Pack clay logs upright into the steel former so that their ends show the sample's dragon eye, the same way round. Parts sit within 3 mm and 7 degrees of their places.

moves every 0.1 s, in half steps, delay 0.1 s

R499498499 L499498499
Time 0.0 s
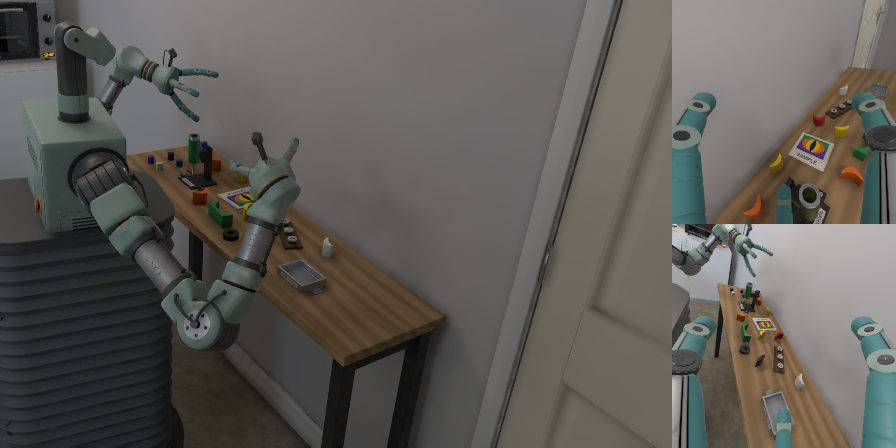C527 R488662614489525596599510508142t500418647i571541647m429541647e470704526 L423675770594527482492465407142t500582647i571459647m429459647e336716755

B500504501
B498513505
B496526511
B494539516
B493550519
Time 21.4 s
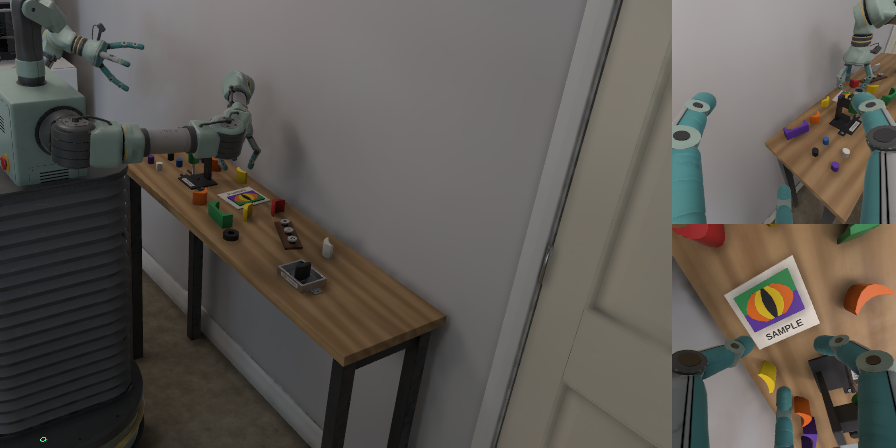C527 R453719760503600502403502526070t500457647i537521647m463521647e447672691 L357676824596528498508464407142t500582647i571459647m429459647e274715793

R495502582503514500500
R498500554501510499500
R501500524
R501498507
hold
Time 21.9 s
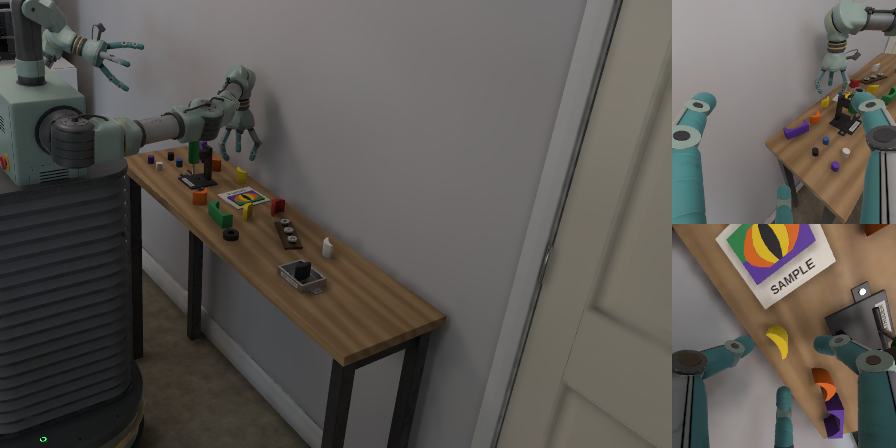C527 R453720775504600502406503534070t500457647i537521647m463521647e435670705 L357676824596527498508464407142t500582647i571459647m429459647e274715793

hold
hold
hold
hold
R499496493
R497496491
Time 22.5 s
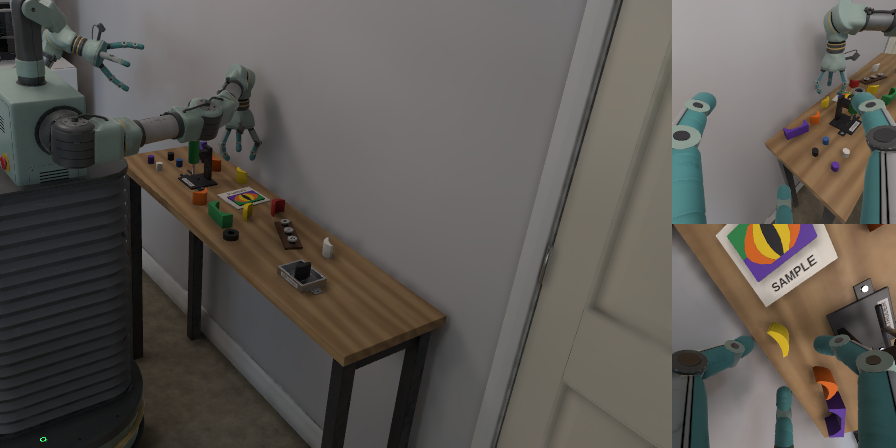C527 R453720776504600503406503534070t500457647i537521647m463521647e435670705 L357676824596527498508464407142t500582647i571459647m429459647e274715793

hold
R499498493
hold
hold
hold
R497508497
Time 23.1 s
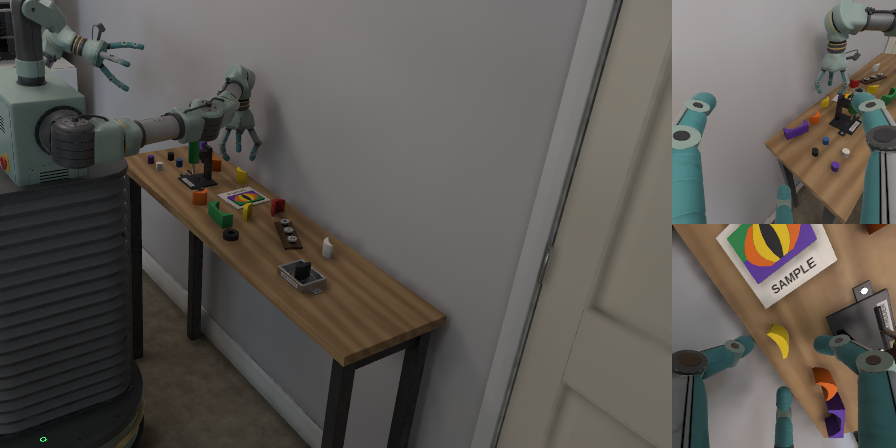C527 R453720775504600503406503534070t500457647i537521647m463521647e436670704 L357676824596527498508464407142t500582647i571459647m429459647e274715793

R496524496
R496546496
R496558496501500501500
R497558497
R496546496
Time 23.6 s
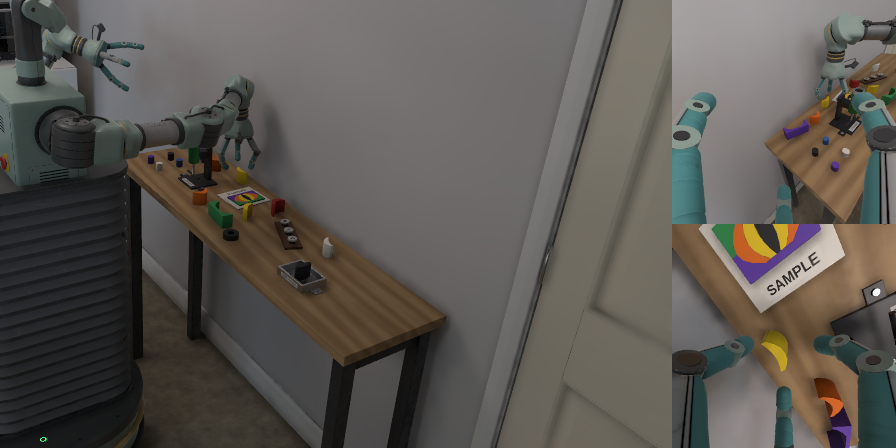C527 R453729775504600503406502535070t500457647i537521647m463521647e436675704 L357676824596528498508464407142t500582647i571459647m429459647e274715793

R496530496
R497516497
hold
hold
hold
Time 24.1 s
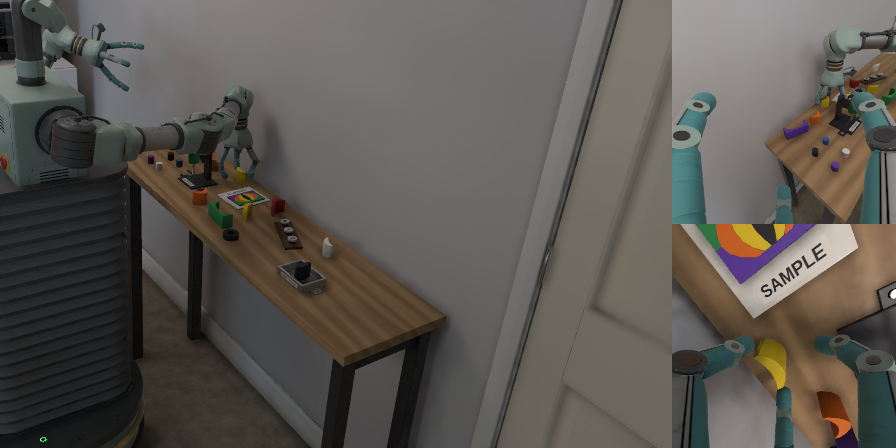C527 R452735776504600503406502534070t500457647i537521647m463521647e435680704 L357676824596527498508464407142t500582647i571459647m429459647e274715793

Rt500509500m508496500
hold
Rm507496500
hold
Rt500502500m502498500
Rt500503500m503497499
Rt500504500m504496499
Rt500504499m505495498
Rt500505499m505494498
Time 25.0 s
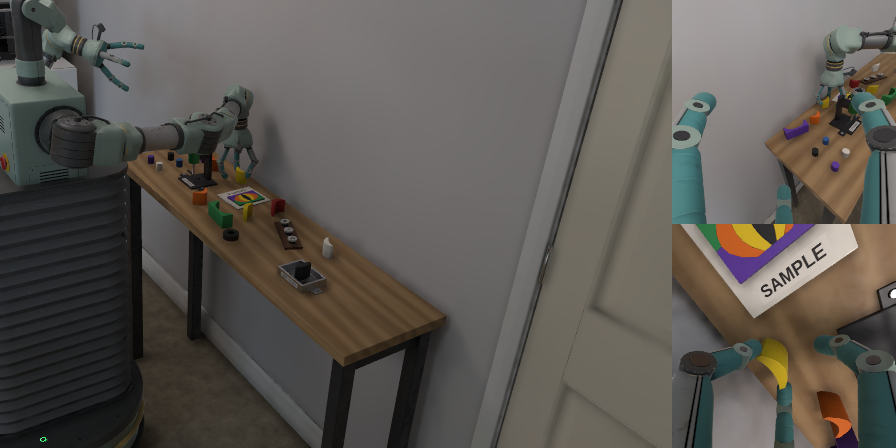C527 R452735776504600503406502535059t500466647i537521647m470518647e435680704 L357676824596527498508464407142t500582647i571459647m429459647e274715793

Rt500505498m505493498
hold
hold
R497482494
R499462493
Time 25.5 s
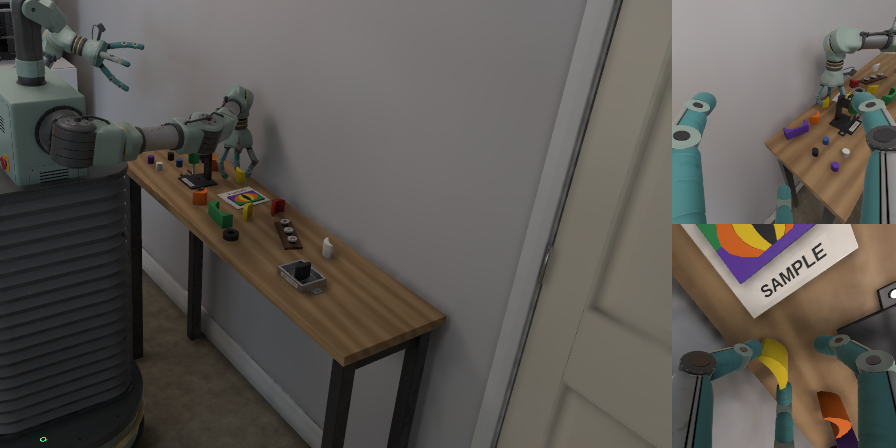C527 R452735776504600503406502535058t500466647i537521647m470517647e435680704 L357676824596527498508464407142t500582647i571459647m429459647e274715793

R503436489500498500500
R506420480500494500500
R517424457500488500500
R528442430500480500500
R541468404500472500500
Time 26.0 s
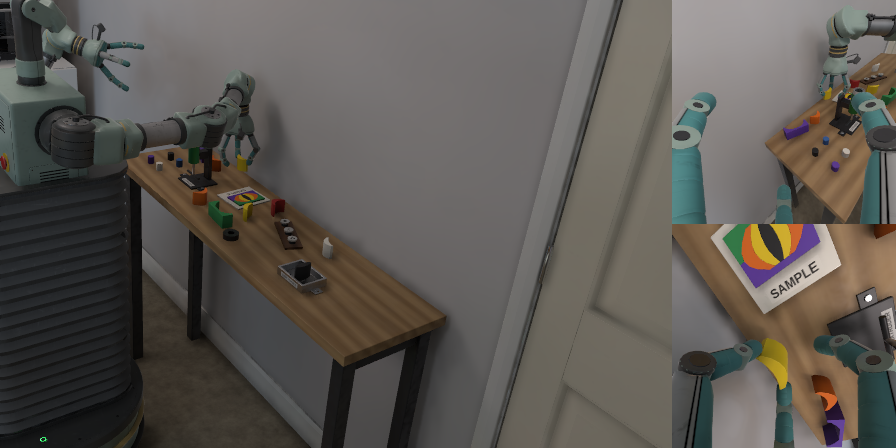C527 R454721771504600504405503530058t500466646i537521647m470517647e443673697 L357676824596527498508464407142t500582647i571459647m429459647e274715793

R549484388500466500500
R552494380499464501500
R552498380499464501500
R550498381499464501500
R550498381499462501500
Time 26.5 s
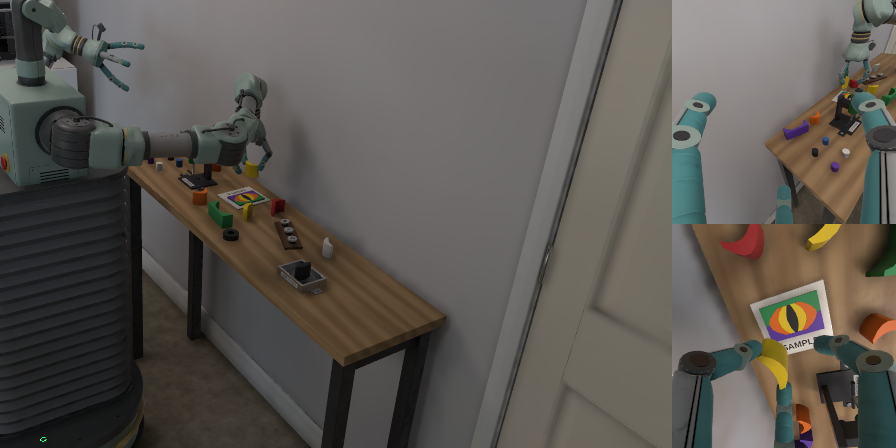C527 R466718745503600505400503503058t500466646i537521647m470517647e458676671 L357675824596527498508464407142t500582647i571459647m429459647e274716793

R550498381499462499500
R552498383499462499500
R552498383500464500500
R553498381499464501500e511520407
R553498381499464501500e504524405
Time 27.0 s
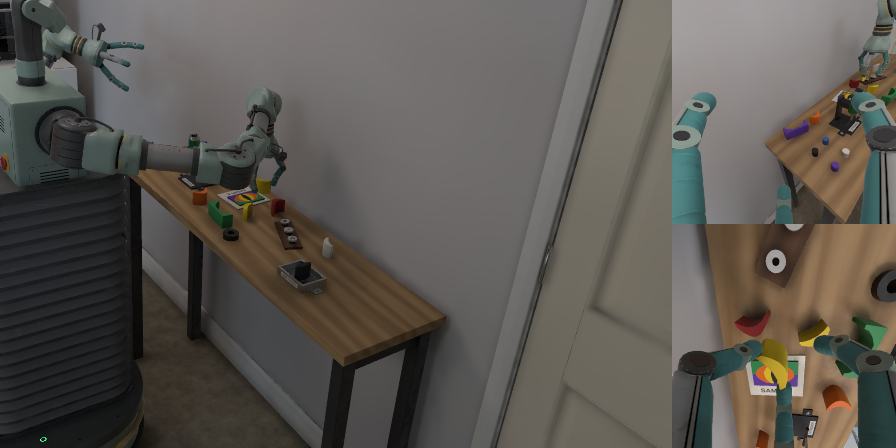C527 R478718718502600505404503473058t500466646i537521647m470517647e464680646 L357675824596527498508464407142t500582647i571459647m429459647e274716793

R550498381497464500500
R552498383500464500500
R552498383500462500500
R553498381500462500500
R552498380499464499500
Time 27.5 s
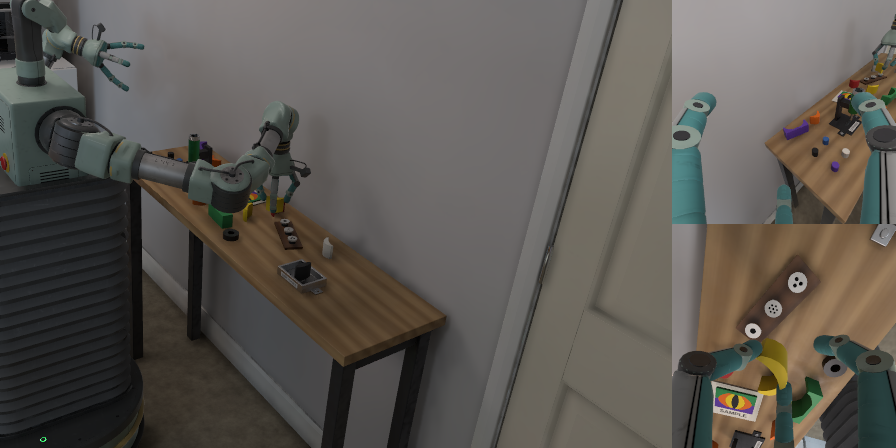C527 R490718690500600505416503445058t500466646i537521647m470517647e463683624 L357675824596527498508464407142t500582647i571459647m429459647e274716793

R550498381499464499500
R552498383499464499500
R552498383499462499500
R552500383499462499500
R552500383500462500500
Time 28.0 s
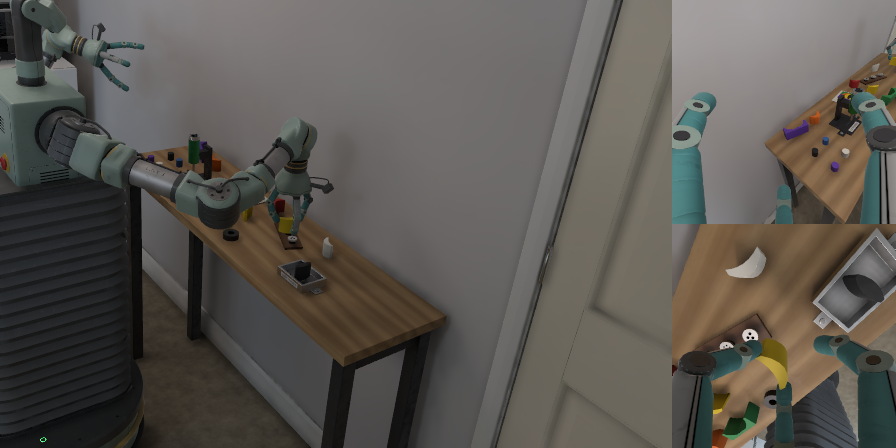C527 R501719666500600505434503425058t500466646i537521647m470517647e460684611 L357675824596527498508464407142t500582647i571459647m429459647e274716793

R550500384500464500500
R546504394500466500500
R538508406499470499500
R528512433499478499500
R515512458499488499500
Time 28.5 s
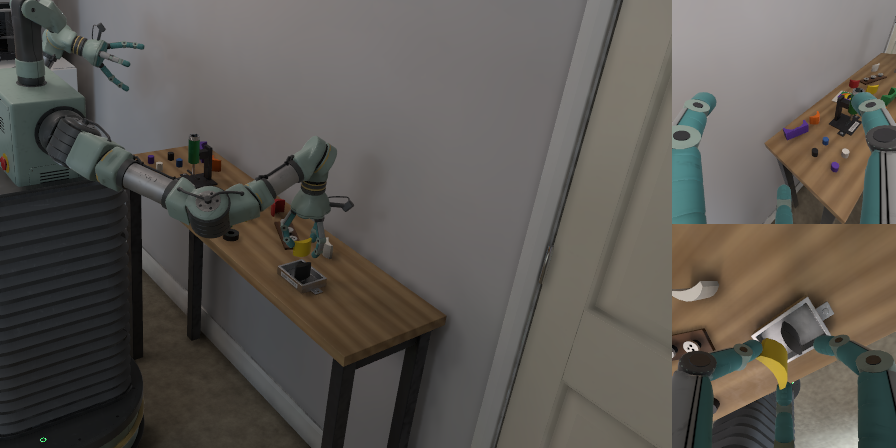C527 R513720638498600504459503409058t500466646i537521647m470517647e457686603 L357675824596528498508464407142t500582647i571459647m429459647e274715793

R506506483
hold
R499496499501498499500
hold
hold
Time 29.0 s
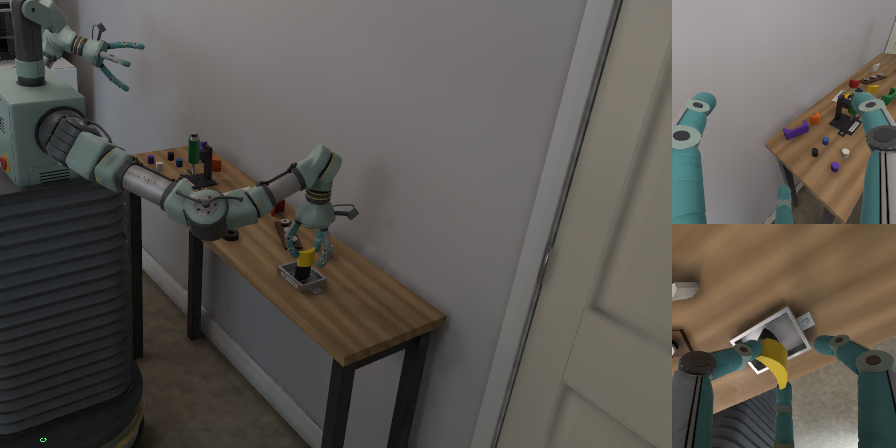C527 R515722634499600504463504407058t500466646i537521647m470517647e456687602 L357675824596528498508464407142t500582647i571459647m429459647e274715793

R497498500
hold
hold
R499498501
R498498504
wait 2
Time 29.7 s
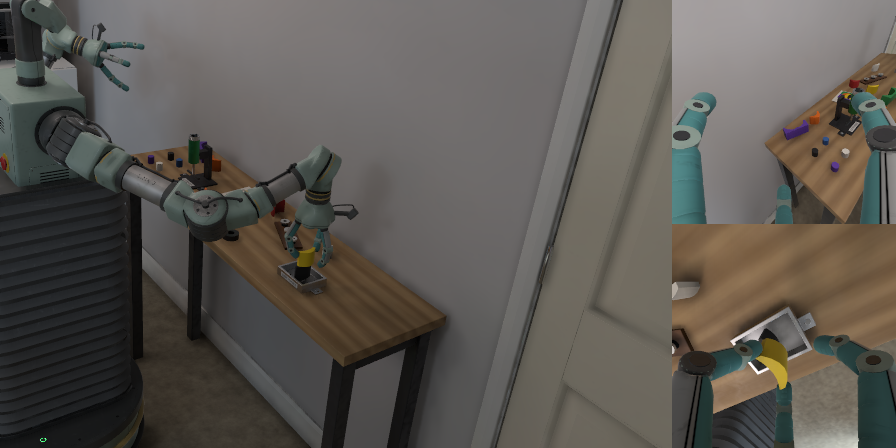C527 R515722635499600505463504407058t500466646i537521647m470517647e456687603 L357675824596528498508464407142t500582647i571459647m429459647e274715793

R497496500
hold
hold
R499510499499500501500
R499524499497498503500
R499542499
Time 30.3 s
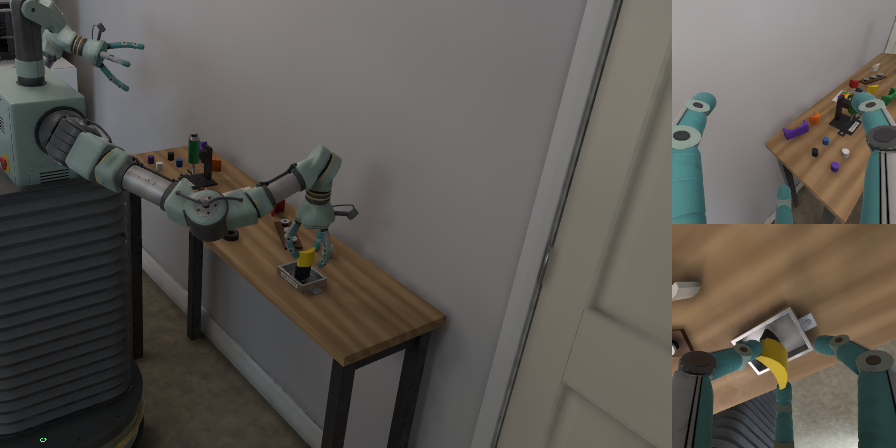C527 R515724635498600504463503407058t500466646i537521647m470517647e456688603 L357675824596528498508464407142t500582647i571459647m429459647e274715793

R497550500
R496546501
R494532503
R494518503
R497508503
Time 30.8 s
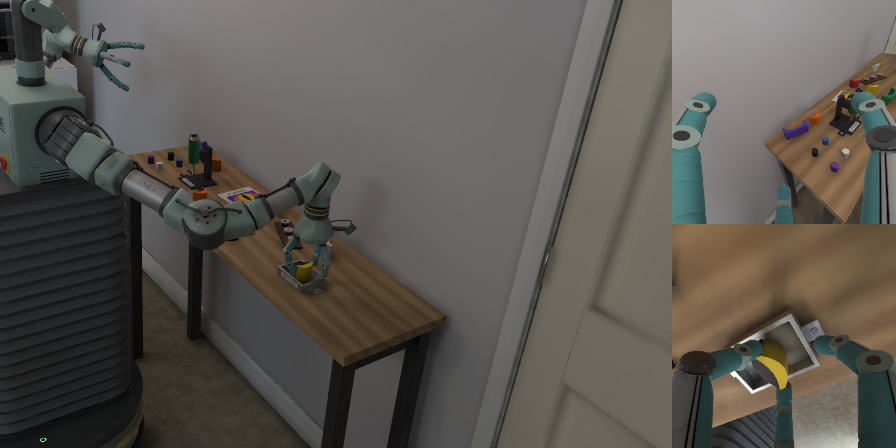C527 R514733636497600503464502407058t500466646i537521647m470517647e455694604 L357675824596528498508464407142t500582647i571459647m429459647e274715793

hold
R497498500
hold
hold
hold
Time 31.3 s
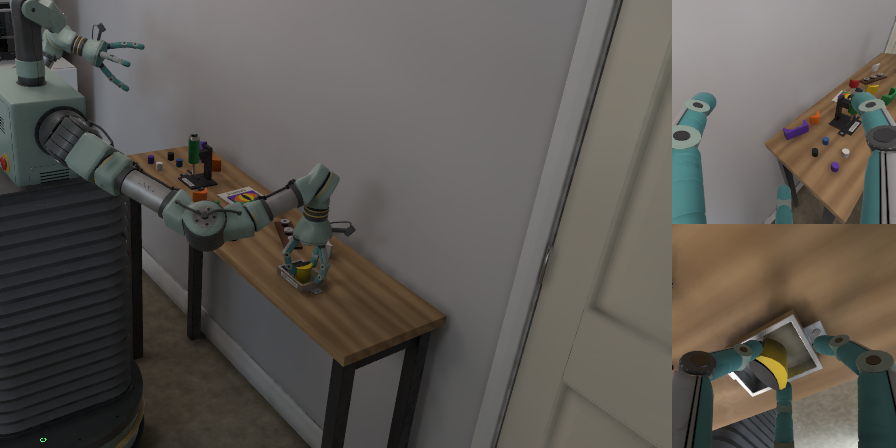C527 R514734636498600503464502407058t500466646i537521647m470517647e455694604 L357675824596528498508464407142t500582647i571459647m429459647e274715793

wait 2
R497500500t500500501m500499500 L513500496503504503500t500492500i493504500m507504500
Rt500499500m501500500 L533504491504510507500t500488500i489506500m511506500
Rt500499500i501501500m499501500 L564508484507518513500t500489500i490506500m510506500
Rt500498499i503502500m498501500 L590512476509524516500t500491500i491505500m509505500
Rt500497500i504502500m496502500 L607516471512530519500t500494500i490506500m510506500e566454547
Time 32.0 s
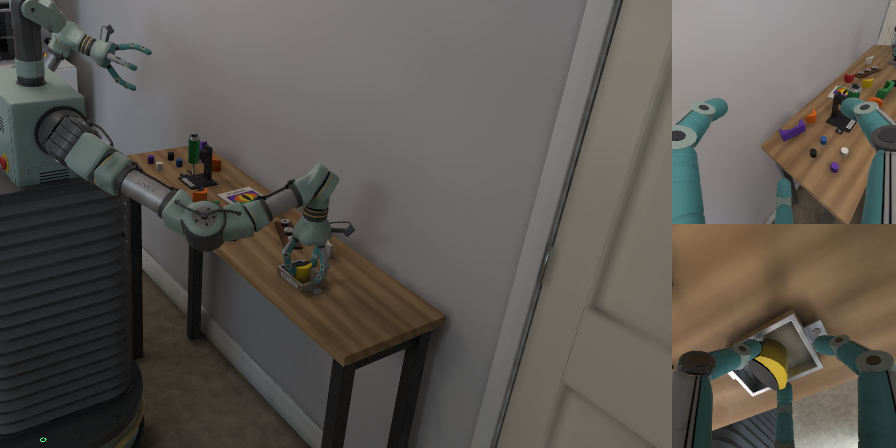C527 R514734636498600503464502407060t500464647i537522647m470518647e455694604 L365677822594533491503468405123t500570647i560465647m440465647e276712796

R499498499t500493500i504502500m493503500 L616516465516534520500t500495500i490506500m510506500e586454548
R499494499i501501500 L616516460518534522500t500495500i491505500m509505500e599454544
R499488499i498499500 L613516457519534520500t500493500i490506500m510506500e606454537
R499478499i496498500 L608516451521534519500t500492500i490506500m510506500e609458529
R497466497i497498500 L602516445522536518500t500492500i490506500m510506500e610460520
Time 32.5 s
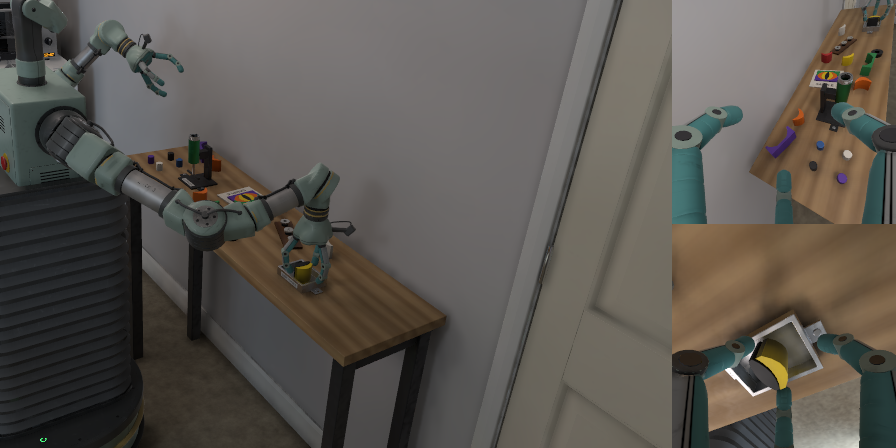C527 R514733636497600503464502407071t500458647i540523647m463521647e455694604 L392682813582550473481479404095t500560647i546473647m454473647e295701806

R499454499 L594514439521536516500t500492500i491505500m509505500e606462513
R497444500 L587512435522534515500t500492500i496502500m504502500e603458507
R497448500 L579514429524534513500t500491500i497502500m503502500e599464500
R496458498 L572512422524534513500t500490500
R496476498 L561512413525534512500t500493499i488507497m512507497
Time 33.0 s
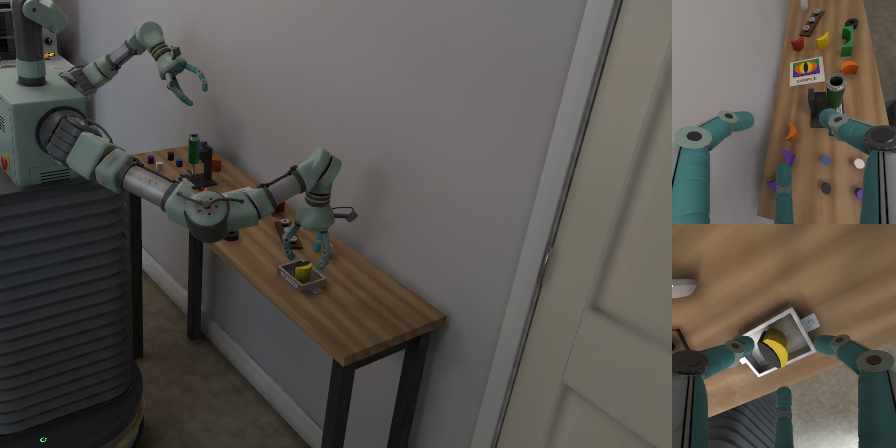C527 R515723636498600503464502407070t500457647i538522647m463522647e456688603 L413686797565566462456492410073t500547647i537479647m463479647e319692809

L554510408527534511500t500498500i499500500m501500500
L544510401527536508500t500498500i501499500m499499500
L539510395527536508500t500499500e580478477
L529512388525536506500
R497496500 L525512383527534505500
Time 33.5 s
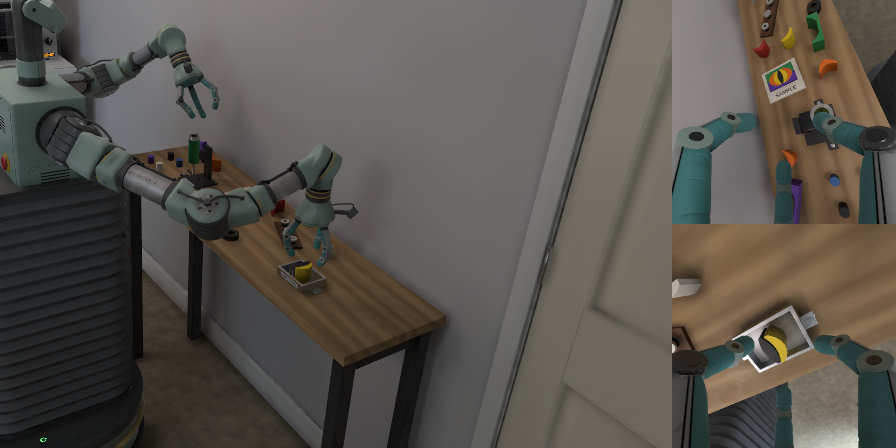C527 R514722636497600503464502407070t500457647i538522647m463522647e457686603 L425690775548579462433505426066t500542647i535480647m465480647e337684806

L518516382527534502500
L512522379525534501500
L508534383524532499500e568498461
L505544388524530499500e566506457
L501558408518524499500
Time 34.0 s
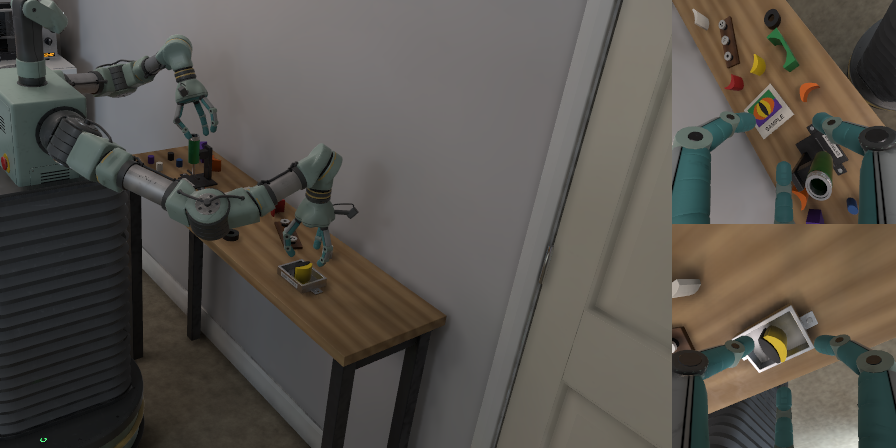C527 R515722636497600503464502407070t500457647i538522647m463522647e457686603 L428696747537587469415518450066t500541647i535479646m465479647e354680799

L499570429513518499500
L498582460507512499500
L498584483
L497570497
L497548500e490522501
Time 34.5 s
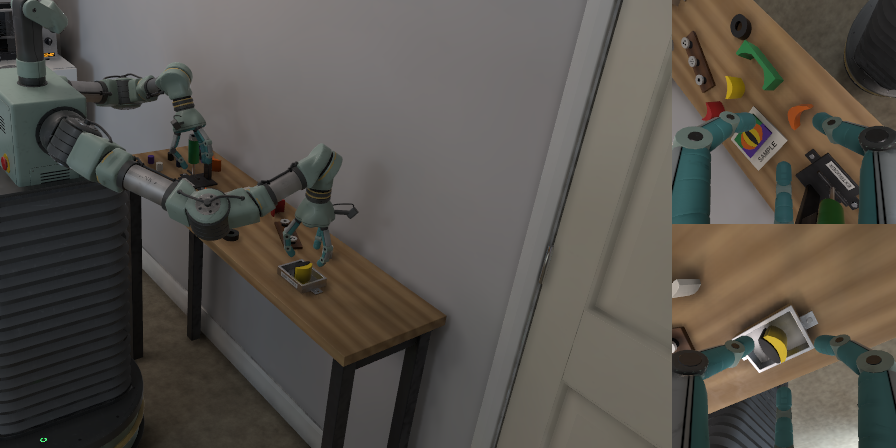C527 R514722636497600503464502407070t500457647i538522647m463522647e457686603 L429716735534590472410522462066t500541647i535479646m465479647e359690793

L496524498
hold
hold
hold
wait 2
L497496503
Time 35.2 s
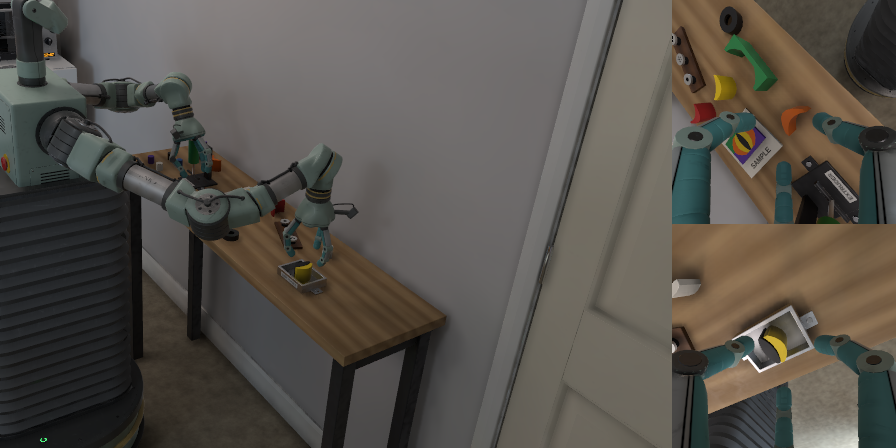C527 R515722636497600503464502407070t500457647i538522647m463522647e457686603 L429719735534590472410522462066t500541647i535479646m465479646e358691793

R496494501 L494494503
hold
hold
hold
L503510497
L507522493
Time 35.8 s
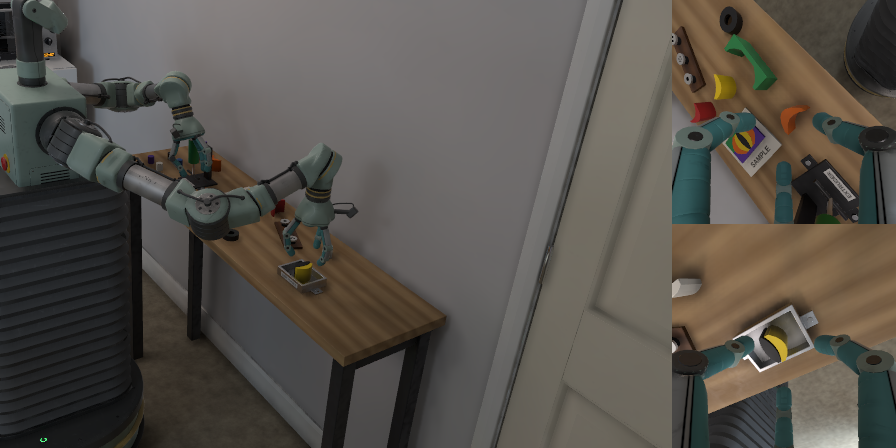C527 R514721636497600503464502407070t500457647i538522647m463522647e457686603 L428719735534590472410522462066t500541647i535479646m465479647e358691794

L512544486
L515554483
L515556483
L513544488501498499500
L507528493
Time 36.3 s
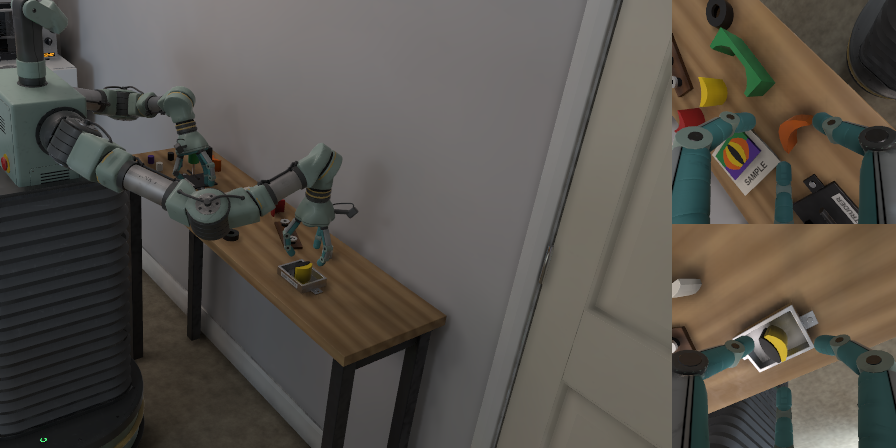C527 R514721636497600503464502407070t500457647i538522647m463522647e457686603 L432730732534590472410522462066t500541647i535479646m465479647e359697791

L503514497
L499506499500500500500
hold
hold
L497496500
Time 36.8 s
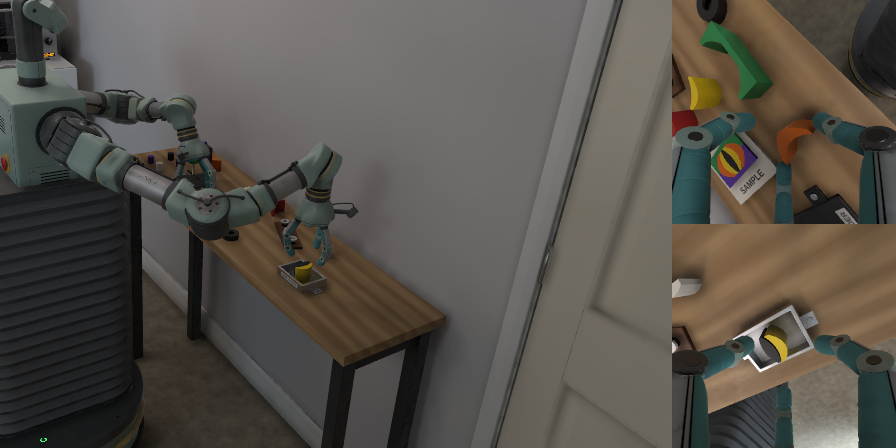C527 R514721636497600503464502407070t500457647i538522647m463522647e457686603 L433733731534590473411522461066t500541647i535479646m465479647e360699789

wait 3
Lt500493500m506504500
hold
Lt500494500
hold
Lt500497500m503502500
Lt500496500m504502500
Lt500495500m505503500
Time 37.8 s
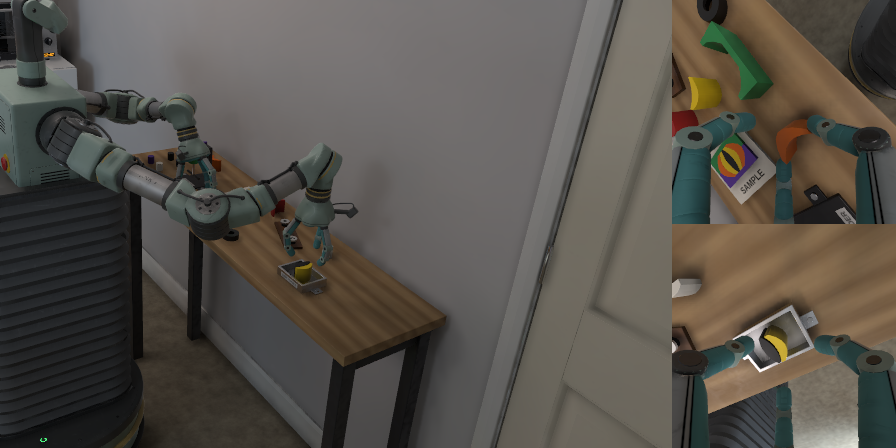C527 R514721636497600503464502407070t500457647i538522647m463522647e457686603 L433733731534590473411522461058t500535647i535479646m469482647e360699789

Lt500495499m505504499
Lm505506498
Lt500495498m505508497
hold
hold
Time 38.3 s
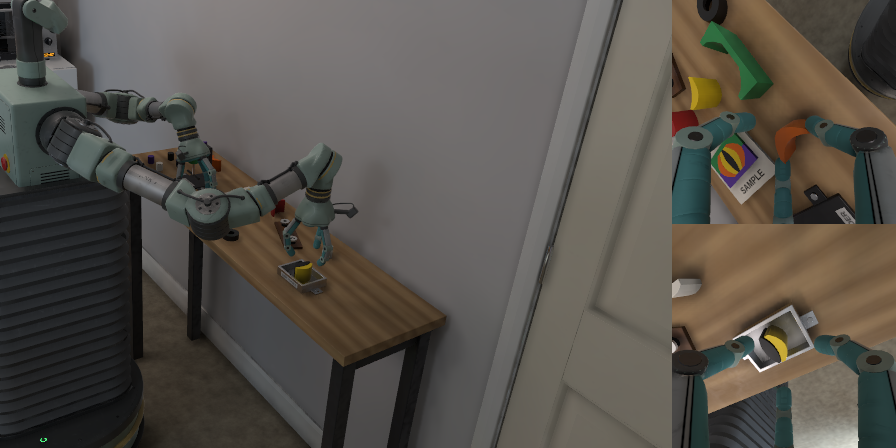C527 R514721636497600503464502407070t500457647i538522647m463522647e457686603 L433733731534590473411522461056t500534647i535479646m471482647e360699789

hold
L497482500
L497466500
L497442500
L497432500
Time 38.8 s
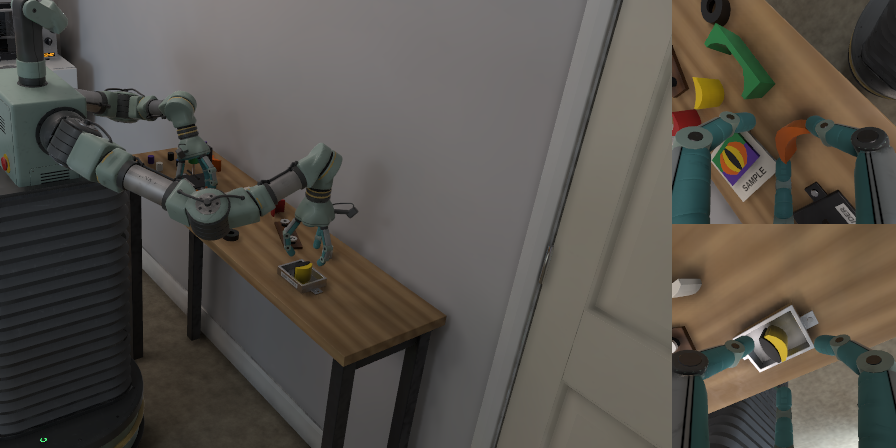C527 R514721636497600503464502407070t500457647i538522647m463522647e457686603 L433730731534590473411522461056t500534647i535479646m471482646e361695790

L497432500
L497448500
L497470500
L497486500
hold
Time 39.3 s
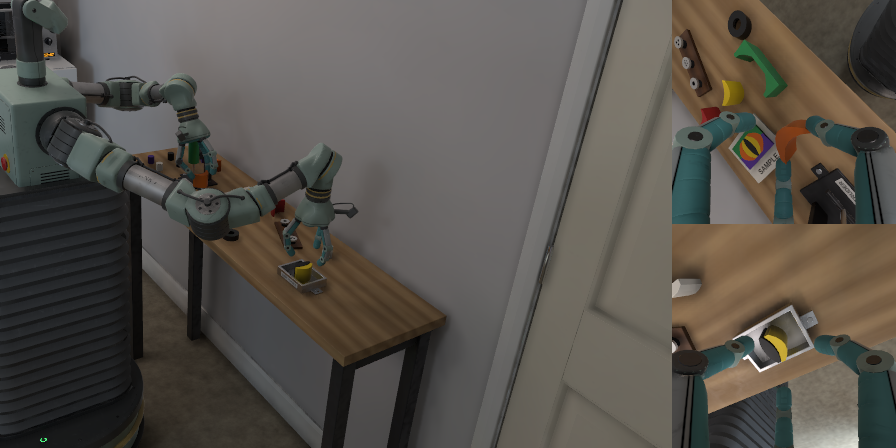C527 R514721636497600503464502407070t500457647i538522647m463522647e457686603 L433718731534590473411522461056t500534647i535479646m471482646e363688791

hold
hold
B500498499
B499492497
B499483493
R499500496 B498473489
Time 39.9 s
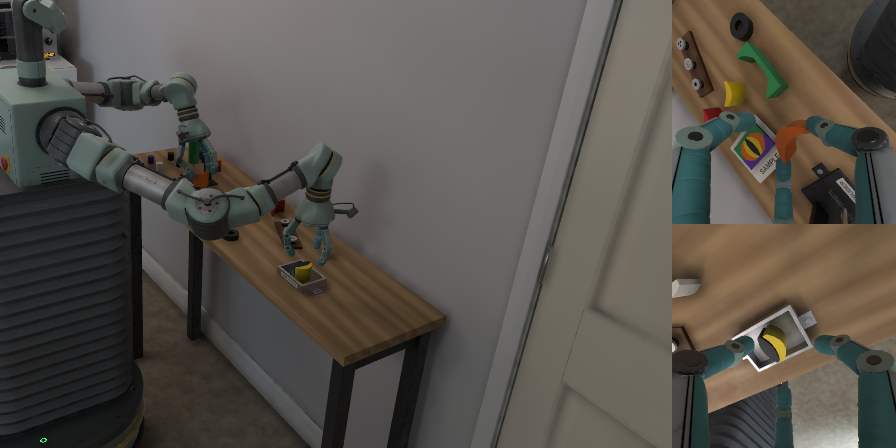C527 R515721635498600503464502407070t500457647i538522647m463522647e457686601 L433718730534590472410522461056t500534647i535479646m471482646e364688790

R502502493500500500500 B497465485
B496457482
B496450479
L499498499 B496445477
B495442476
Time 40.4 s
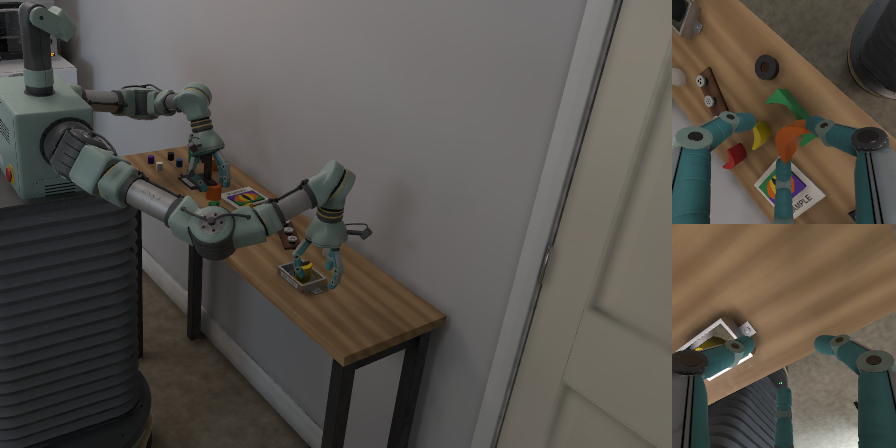C527 R524721603498600503458502409070t500457647i538522647m463522647e465686571 L449718704532590470408522467056t500534647i535479646m471482646e387688765

B494439475
B494437474
B494437473
B495439474
B495442475
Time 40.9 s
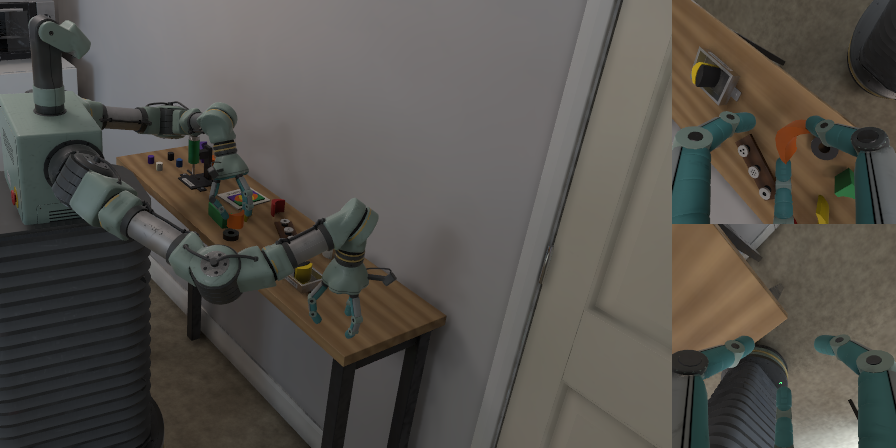C527 R534722557498600503449502414070t500457647i538522647m463522647e473686530 L470718664529590468405522476056t500534647i535479646m471482646e412688732

B495446477
B496451480
B497458483
B497465485
B498474489
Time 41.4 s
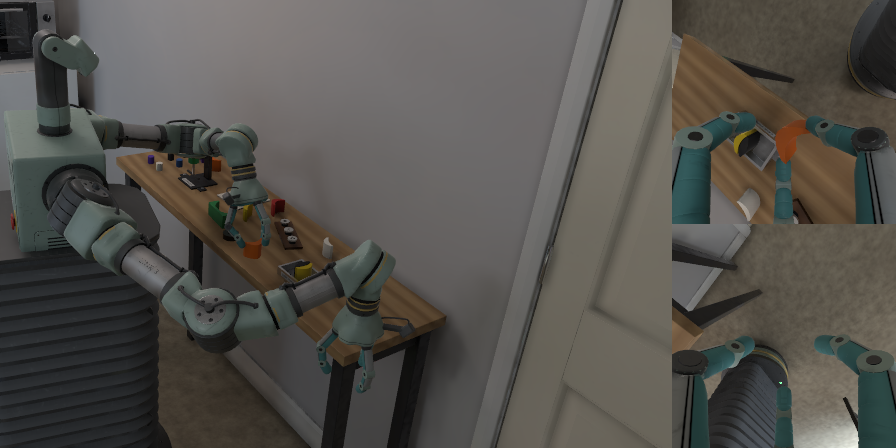C527 R539722520498600504443502418070t500457647i538522647m463522647e475686500 L483718632527590466404522484056t500534647i535479646m471482646e430688706

B499483493
B499492497
hold
hold
hold
